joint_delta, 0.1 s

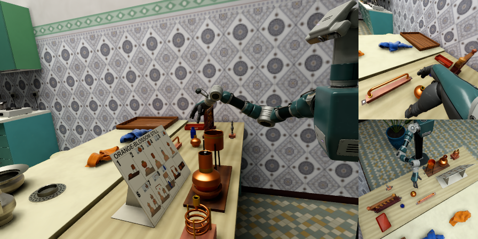R joints 55 48 -28 88 30 -83 71, 682 -377 220, 38 19 -91, 61 -78 9, 92, tips 15 -6 125, 24 100 126, 6 100 126, -10 40 66, -21 39 59. Torso joints 611. Base. Camera 297 806 502, 37 -90 -22, -93 -37 -7

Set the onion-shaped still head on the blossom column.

R431517532496468555577501t500500500i500500500m500500500r500500500l500500500 B500500500
